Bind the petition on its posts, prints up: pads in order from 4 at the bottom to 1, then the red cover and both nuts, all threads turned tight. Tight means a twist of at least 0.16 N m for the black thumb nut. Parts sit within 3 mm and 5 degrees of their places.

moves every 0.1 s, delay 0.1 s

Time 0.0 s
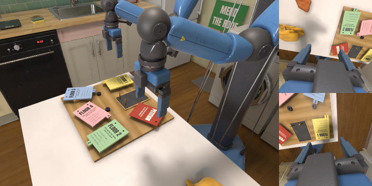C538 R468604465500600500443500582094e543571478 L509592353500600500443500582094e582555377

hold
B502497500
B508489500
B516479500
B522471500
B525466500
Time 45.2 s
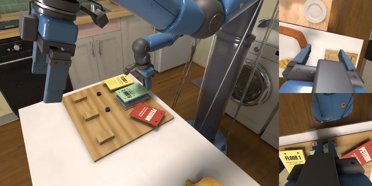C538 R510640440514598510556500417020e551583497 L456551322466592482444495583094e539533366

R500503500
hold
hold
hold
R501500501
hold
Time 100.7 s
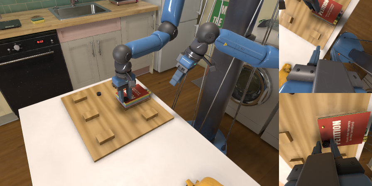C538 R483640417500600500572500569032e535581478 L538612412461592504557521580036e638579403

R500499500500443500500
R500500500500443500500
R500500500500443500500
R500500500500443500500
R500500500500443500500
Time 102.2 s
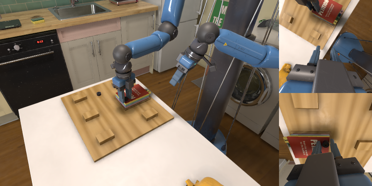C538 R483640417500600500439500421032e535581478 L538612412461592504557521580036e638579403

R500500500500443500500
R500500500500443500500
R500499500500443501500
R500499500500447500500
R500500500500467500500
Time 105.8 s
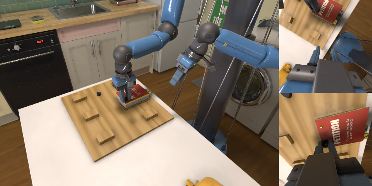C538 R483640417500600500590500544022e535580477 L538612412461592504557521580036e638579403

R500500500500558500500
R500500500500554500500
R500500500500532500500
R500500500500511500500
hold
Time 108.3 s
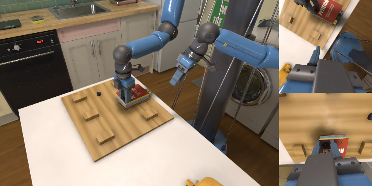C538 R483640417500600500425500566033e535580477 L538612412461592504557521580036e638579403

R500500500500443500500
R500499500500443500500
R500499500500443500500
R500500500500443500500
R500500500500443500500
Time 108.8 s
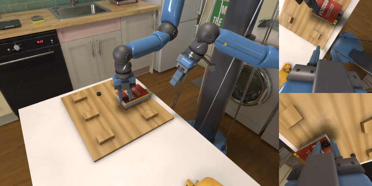C538 R483640417500600500407500464033e535580477 L538612412461592504557521580036e638579403

R500500500500442500500
R500500500499442500500
R500500501499443500500
R500499501500443500500
R500499500500443500500
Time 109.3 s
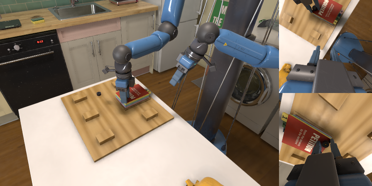C538 R483640417500600499491499400033e535581478 L538612412461592504557521580036e638579403

R500500500500447500500
R500500500500467501500
hold
R501500500500499500500
hold
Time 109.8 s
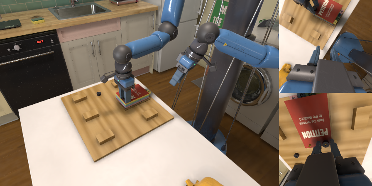C538 R483640417500600500560500420033e535581478 L538612412461592504557521580036e638579403

hold
hold
R500500500500501500467
R500499500500503500500
R500499500500507500500
R500500500500513500500
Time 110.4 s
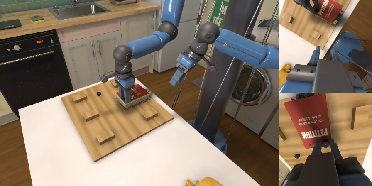C538 R483640417500600500557500418033e535581478 L538612412461592504557521580036e638579403

R500500500500526500500
R500500500500539500500
R500500500500544500500
R500500500500545500500
R500500500500545500500
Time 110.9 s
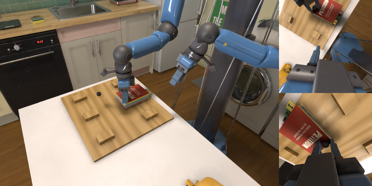C538 R483640417500600500497500400026e535581478 L538612412461592504557521580036e638579403

R500500500500545500500
R500500500500545500500
R500500500500545500500
R500500500500545500500
R500500500500545500500
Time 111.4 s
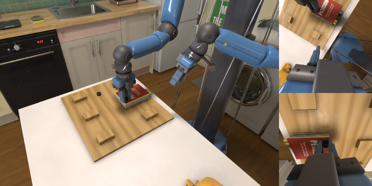C538 R483640417500600500417500445022e535580477 L538612412461592504557521580036e638579403

R500500501500546500500
R500500501500546500500
R500500500500546500500
R500500500500545500500
R501500500500534500500
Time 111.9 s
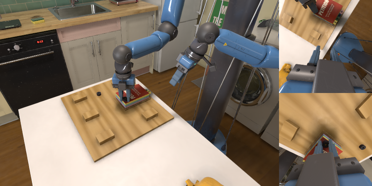C538 R483640417500600500402500518023e535580477 L538612412461592504557521580036e638579403

R501500500500522500500
R501500500500517500500
R501500501500517500500
R501500501500517500500
R501500500500517499500
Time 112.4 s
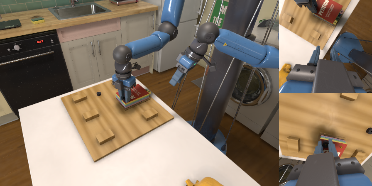C538 R483640417500600500416500554022e535581477 L537612412461592504557521580036e638579403

R501500500500516499500
R501500500500516500500
R501500500500516500500
R501500500500516500500
R500500500500516500500
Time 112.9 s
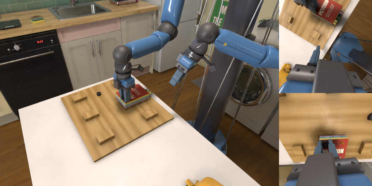C538 R483641417500600500438500578022e535580477 L538612412461592504557521580036e638579403

R500500499500518500500
R500500499500529500500
R501500500499539500500
R500500500500500500500
hold
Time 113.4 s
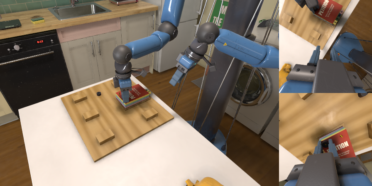C538 R483641417500600500473500596023e535581478 L538612412461592504557521580036e638579403

hold
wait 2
R500500500500500500500
R500500500500504500500
R500500500500508500500
R500500500500508500500
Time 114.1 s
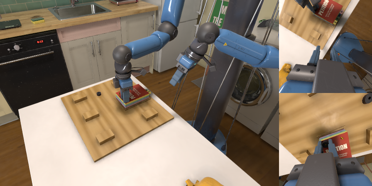C538 R483641417500600500462500593022e535580477 L538612412461592504557521580036e638579403

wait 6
R500500500500502500514
hold
hold
hold
hold
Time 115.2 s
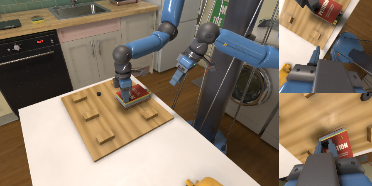C538 R483641417500600500466500594022e535580477 L538612412461592504557521580036e638579403

hold
hold
hold
R495491503500496500500
R487485508500489500500
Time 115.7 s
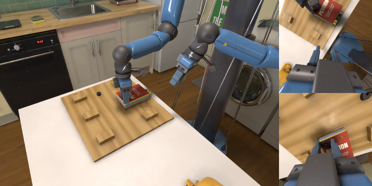C538 R483640417500600500467500594036e535580477 L538612412461592504557521580036e638579403

R477488514500476500500
R469495519500464500500
R467499520500456500500
R468500519500453500500
R470499518500452501500
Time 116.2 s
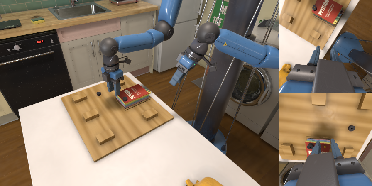C538 R468636426500600500418500558036e530579477 L538612412461592504557521580036e638579403

R472500518500451501500
R470500518501451500500
R470501518501453500500
R472507516500457501500
R477514514500464501500
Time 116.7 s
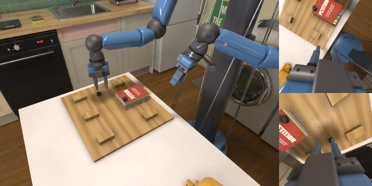C538 R451637435500600500404500471036e521577476 L538612412461592504557521580036e638579403

R487517509500476500500
R496515502500488500500
R500510500500495501500
hold
R501501500
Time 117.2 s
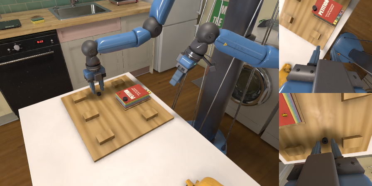C538 R446644438500600500418500442036e516575476 L538612412461592504557521580036e638579403

R501500500500500500500
hold
hold
R500500500
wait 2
R500503501
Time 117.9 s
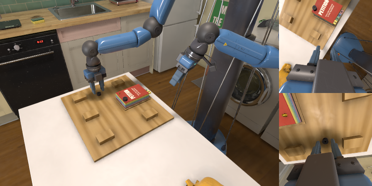C538 R446644438500600500418500442036e516575476 L538612412461592504557521580036e638579403

R500507502
R500509501
R500509500
R500507500
R500504500
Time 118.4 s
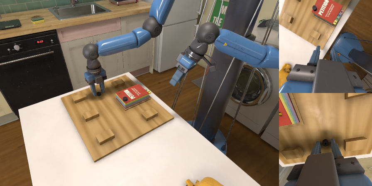C538 R446649439500600500418500442036e516575476 L538612412461592504557521580036e638579403

hold
R500500500
hold
hold
R500500500500500500464
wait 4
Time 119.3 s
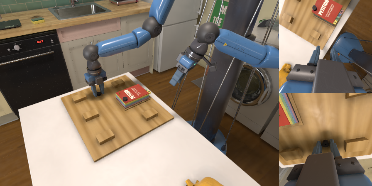C538 R446649439500600500418500442024e516575476 L538612412461592504557521580036e638579403

hold
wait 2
R500486500
R501473500500497500500
R509466497500483499500
R519465493501467499500
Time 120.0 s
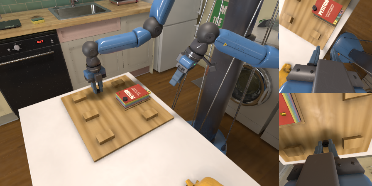C538 R446643439499600500419499441022e517575476 L538612412461592504557521580036e638579403

R526474490501456500500
R530487489500450500500
R532494489500448499500
R531496488500449499500
R530497489500454499500
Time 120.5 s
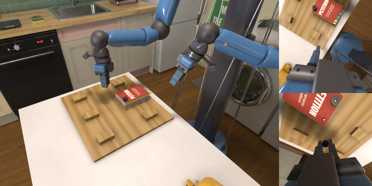C538 R460632434500600500489500401022e527579478 L538612412461592504557521580036e638579403

R528497490500462499500
R523497491500475500500
R517498493500487500500
R510499497500494500500
R504500499
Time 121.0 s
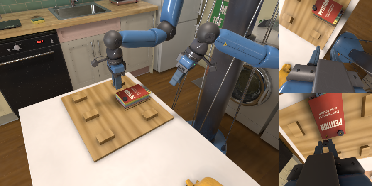C538 R474630428500600501548501412022e534581480 L538612412461592504557521580036e638579403

hold
hold
hold
R500499500
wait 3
R500506500
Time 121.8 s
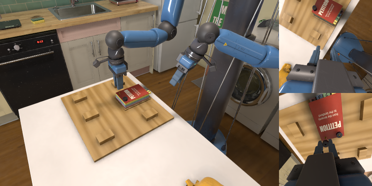C538 R475630428500600501549501413022e535581481 L538612412461592504557521580036e638579403

R501512501
R501513501
R500512500
R500510500
R500507500
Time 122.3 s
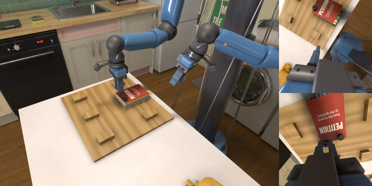C538 R475635428500600501549501413022e535581481 L538612412461592504557521580036e638579403

R500505500
R500505500
R500504500
R500503500
hold
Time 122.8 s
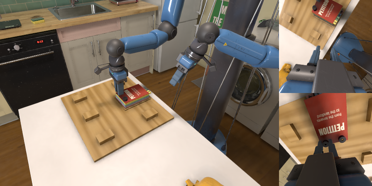C538 R475639428500600501549501413022e535581481 L538612412461592504557521580036e638579403

R501501500500500500500
hold
hold
R500501500500525500500
R500501500500550500500
R501501500500558500500
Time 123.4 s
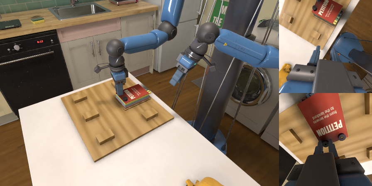C538 R475639428500600500525500403022e535581481 L538612412461592504557521580036e638579403

R501501500500558500500
R501501500500559500500
R500501500500559500500
R500501500500559500500
R500501500500558500500
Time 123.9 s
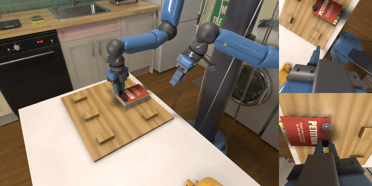C538 R475639428500600500417500444022e535581481 L538612412461592504557521580036e638579403

R500501500500558500500
R500501500500559500500
R500501500500559500500
R500501500500558500500
R500501500500558500500
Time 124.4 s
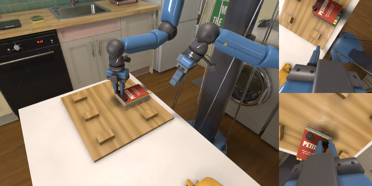C538 R475639428500600500414500551022e535581481 L538612412461592504557521580036e638579403

R500501500500558500500
R500501500500558500500
R500501500500559500500
R500501500500559500500
R500501500500558500500
